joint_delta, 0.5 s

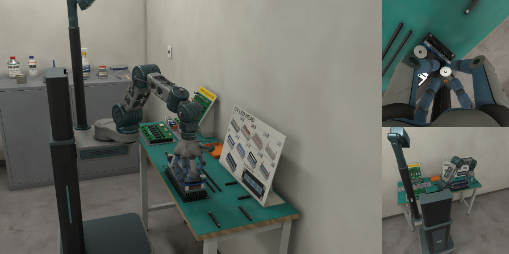R joints 62 6 30 84 0 66 113, 300 -554 113, 0 0 -100, -100 2 0, 38, tips 0 -29 157, 28 0 157, 0 29 157, -29 0 157. Torso joints 538. Base. Camera -122 -1736 792, 32 88 -36, 94 -33 3

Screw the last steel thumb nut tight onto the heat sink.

R502452522427499550366501t500500499i500500500m500500500r499500499 B500500500
